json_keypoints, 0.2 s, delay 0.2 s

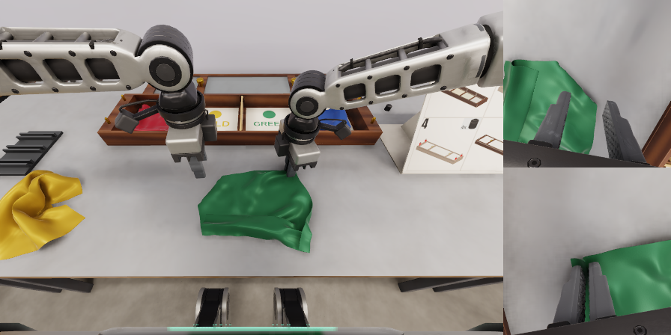R 414 -96 13, 0 0 -100, -98 -22 0, 6. L 374 107 87, 0 0 -100, 100 9 0, 36. Base. Head 0 52. Camera 115 0 408, 61 0 -79, 0 -100 0
{"right": {"points": [413.5, -96.2, 133.2, 426.9, -93.3, 13.3, 401.0, -99.0, 13.2]}, "left": {"points": [374.1, 106.1, 206.9, 401.7, 109.0, 86.8, 346.0, 104.2, 86.9]}, "base": [0.0, 0.0, 0.000], "head": [0.000, 0.909]}

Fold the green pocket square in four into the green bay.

{"right": {"points": [412.5, -96.6, 134.3, 423.4, -94.2, 14.4, 402.4, -98.9, 14.3]}, "left": {"points": [374.3, 105.7, 206.8, 401.9, 108.6, 86.8, 346.2, 103.9, 86.9]}, "base": [-0.1, -0.1, 0.000]}
